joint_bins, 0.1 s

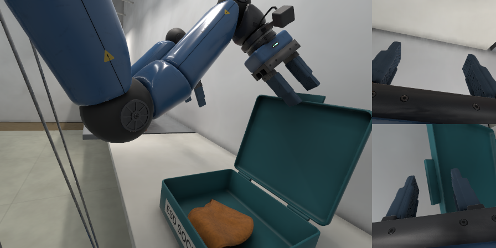R joints -28 21 116 -43 -105 -85, 578 -119 298, 62 -42 -66, -77 -14 -63, 50. L joints 2 4 134 -6 -111 7, 483 249 220, 45 10 -89, -21 98 1, 94. Torso joints 679. Base. Camera 238 -407 286, 31 92 -23, 95 -29 13

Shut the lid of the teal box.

128 123 132 128 129 128 128 128 128 128 128 128 128 255 128 128 128 128
